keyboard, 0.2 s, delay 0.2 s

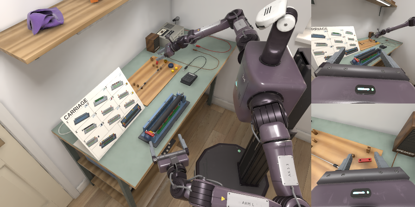R -31 964 1322, -81 58 9, 12 0 99, 68. L -1 763 477, -24 10 96, 97 -1 25, 110. Base. Camera 1032, -4 75 67, 100 5 0

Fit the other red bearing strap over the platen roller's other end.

R> a1 f19 w2
